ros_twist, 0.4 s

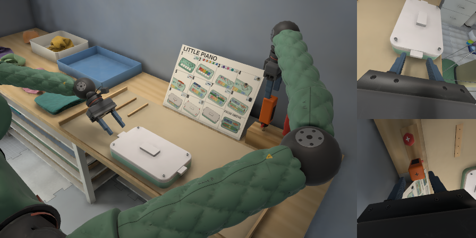R 949 -230 252, 0 0 -100, -100 -4 0, 60. L 563 210 68, 5 -82 -57, -100 -6 0, 53. Camera 33 -596 802, 60 54 -59, 67 -74 1

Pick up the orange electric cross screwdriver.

right_twist: {linear: {x: 0.000, y: 0.000, z: -0.143}, angular: {x: 0.00, y: 0.00, z: 0.02}}
right_gripper: {position: 0.060}
left_twist: {linear: {x: 0.004, y: -0.038, z: -0.029}, angular: {x: 0.00, y: 0.00, z: 0.00}}
left_gripper: {position: 0.053}
